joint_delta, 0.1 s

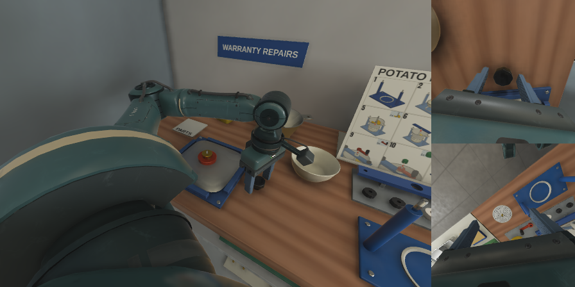R joints 119 49 -86 92 -68 115 -131, 432 -258 1054, 0 0 -100, 0 100 0, 110. L joints 77 68 -73 129 89 -96 154, 349 257 824, 1 -1 -100, -100 -6 -1, 61. Torso joints 247. Base. Head 55 38. Camera 79 71 1188, 46 65 -61, 82 -58 0

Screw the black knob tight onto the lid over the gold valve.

L494501497500492506499500 B500500500 E500500
